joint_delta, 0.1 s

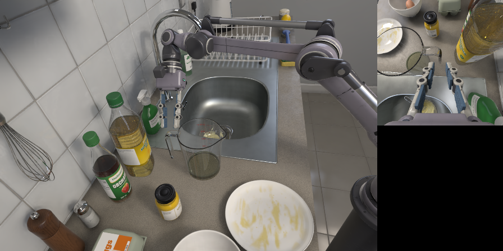R joints 20 51 92 37 106 75, 578 -60 1045, -6 64 -76, 100 3 -6, 26. Camera 330 412 1479, 28 -70 -65, -95 -27 -12

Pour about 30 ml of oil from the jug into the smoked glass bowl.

R482483568505487519500
